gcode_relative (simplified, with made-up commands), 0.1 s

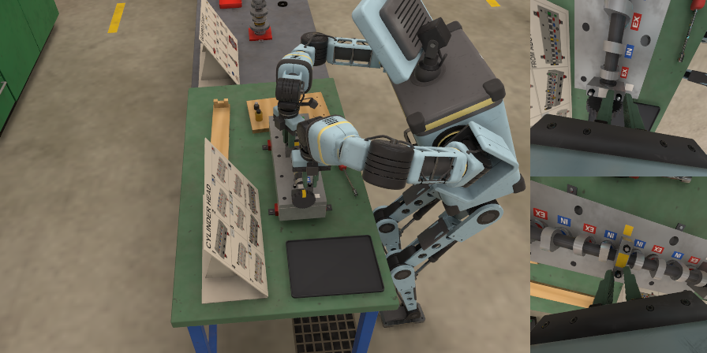R 500 -68 171, 0 0 -100, -49 87 0, 18. L 455 126 169, 1 0 -100, -100 3 -1, 18. Base. Camera 618 1098 1229, -2 -69 -72, -100 7 -4

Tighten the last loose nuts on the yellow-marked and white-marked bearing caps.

T1 G91 G1 X0.0 Y0.0 Z0.0 A0.0 B0.0 C0.0 S0.0
T2 G91 G1 X0.0 Y0.0 Z0.0 A0.0 B0.0 C0.0 S0.0
